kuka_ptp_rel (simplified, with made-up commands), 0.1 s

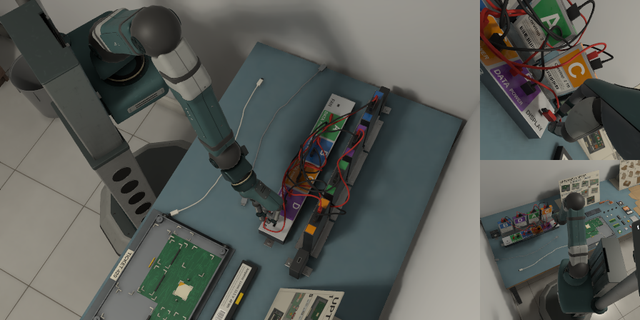R joints 81 40 121 -25 -26, 143 -525 78, -24 -20 -95, 49 -87 6, 0, tips 15 36 124, 17 52 125, 7 44 66. Torso joints 681. Base. Camera -121 -951 1431, 20 40 -89, 82 -57 -7

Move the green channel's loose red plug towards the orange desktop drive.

PTP_REL {A1 0.21, A2 -0.93, A3 0.69, A4 2.24, A5 3.23}
